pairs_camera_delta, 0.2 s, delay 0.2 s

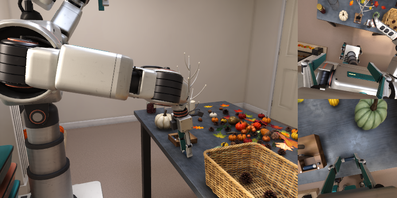R 172 236 1032, 18 93 31, 30 25 -92, 49. L -197 -394 973, 1 96 26, 30 25 -92, 144. Camera 528, -1 -96 -27

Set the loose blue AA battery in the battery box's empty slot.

R: position x=-7 y=-35 z=+10 rotation rx=+1.6 ry=+0.4 rz=-3.7 grip=-6
